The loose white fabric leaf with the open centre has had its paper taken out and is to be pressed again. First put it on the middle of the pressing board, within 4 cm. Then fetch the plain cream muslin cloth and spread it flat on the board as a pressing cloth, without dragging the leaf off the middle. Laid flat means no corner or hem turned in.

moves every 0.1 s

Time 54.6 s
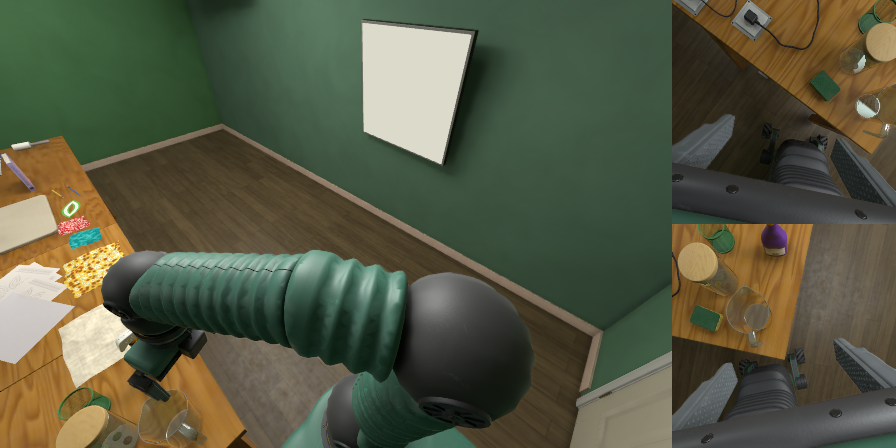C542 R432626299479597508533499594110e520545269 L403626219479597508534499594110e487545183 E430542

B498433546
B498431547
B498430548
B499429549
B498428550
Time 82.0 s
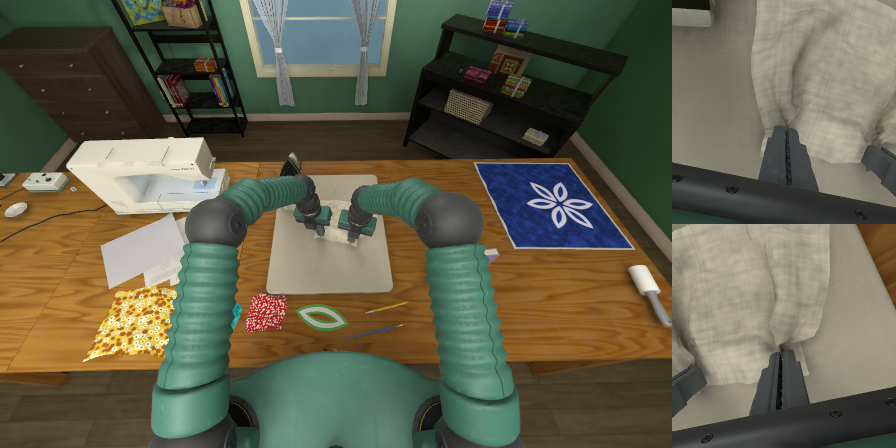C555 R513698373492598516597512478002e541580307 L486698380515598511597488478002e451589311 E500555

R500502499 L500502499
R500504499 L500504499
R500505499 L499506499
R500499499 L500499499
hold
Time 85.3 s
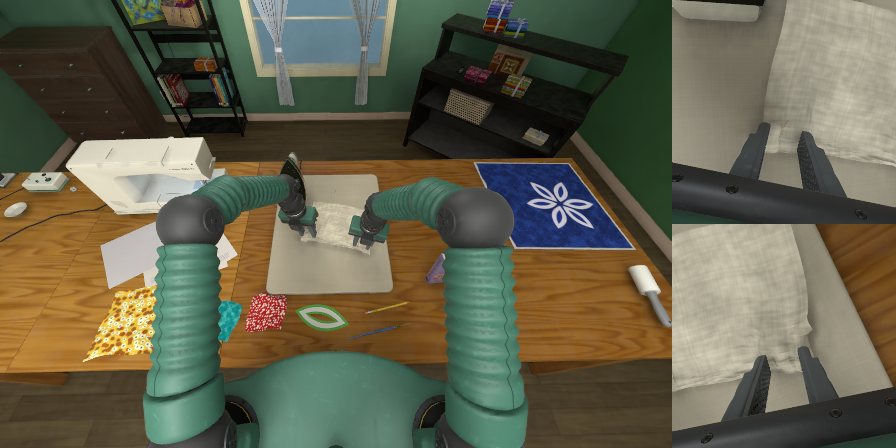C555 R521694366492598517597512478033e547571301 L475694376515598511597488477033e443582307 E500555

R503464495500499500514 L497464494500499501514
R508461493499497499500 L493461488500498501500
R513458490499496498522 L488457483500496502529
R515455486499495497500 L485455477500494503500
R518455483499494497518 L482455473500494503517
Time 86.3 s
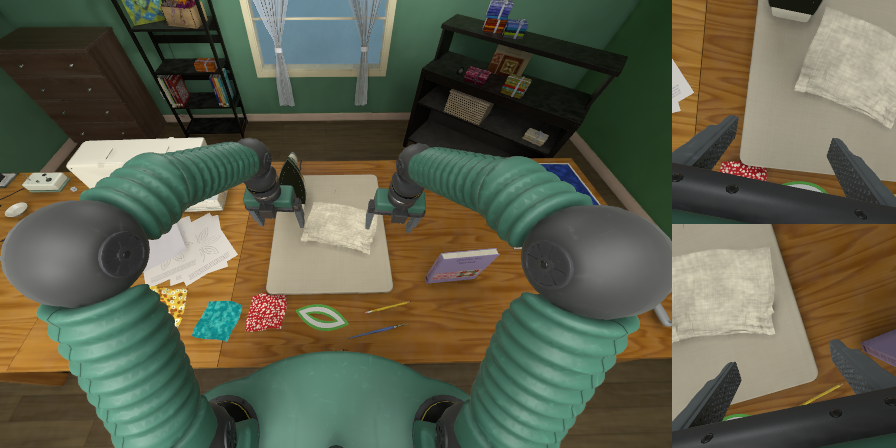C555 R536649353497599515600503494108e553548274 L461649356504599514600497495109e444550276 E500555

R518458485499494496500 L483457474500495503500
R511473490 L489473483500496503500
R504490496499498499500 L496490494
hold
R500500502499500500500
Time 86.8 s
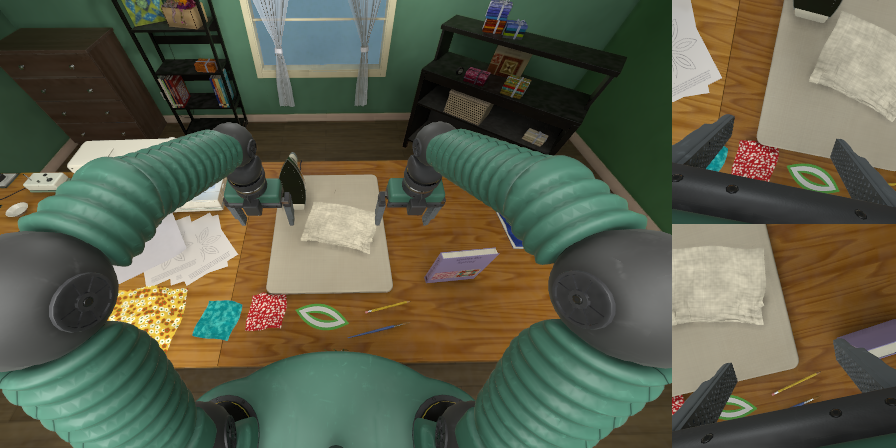C555 R541638350500599513600500501110e553545267 L456638349499599514600501501110e445545266 E500555

R500499499
hold
hold
L499498498
hold
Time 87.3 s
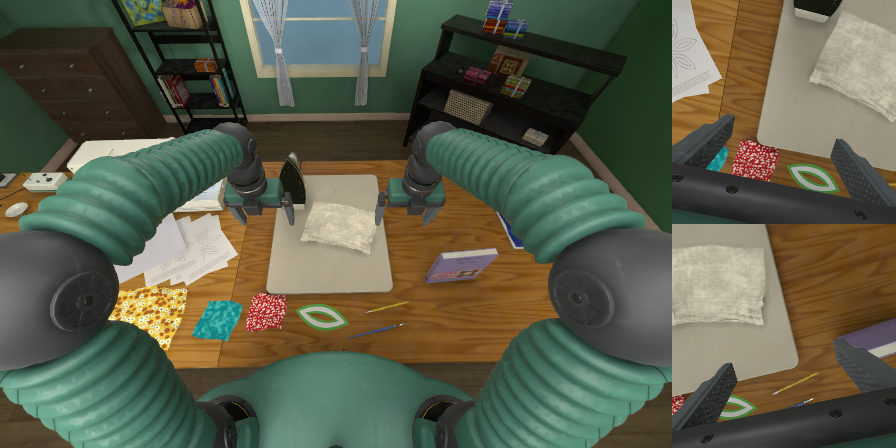C555 R541638350500599513600500500110e553545267 L456638349499599514600501501110e445545266 E500555

L500498499
hold
hold
hold
hold
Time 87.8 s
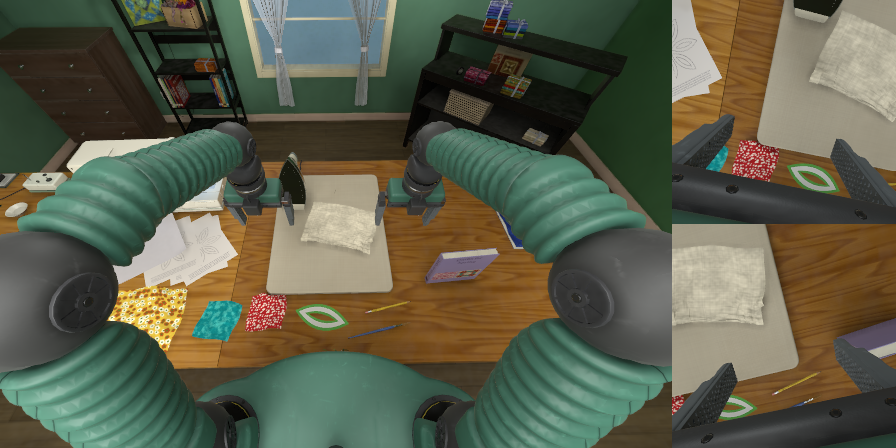C555 R541638350500599513600500500110e553545267 L456638349499599514600501501110e446545266 E500555

hold
hold
hold
hold
hold
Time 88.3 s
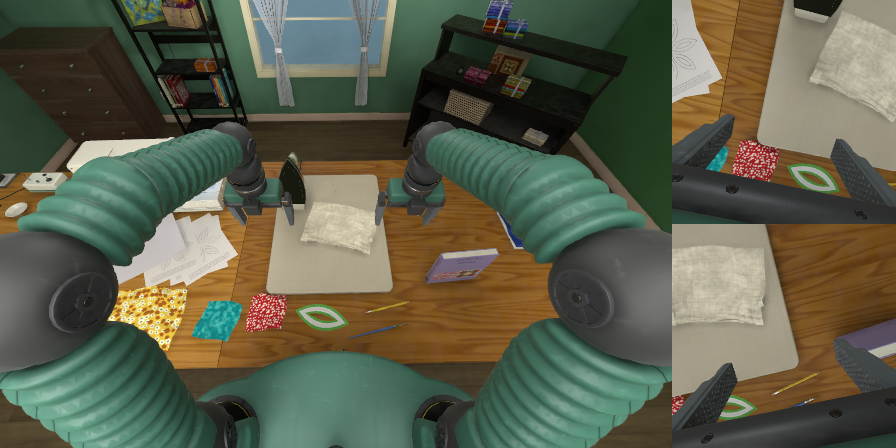C555 R541638350500599513600500500110e553545267 L456638349499599514600501501110e446545266 E500555

done
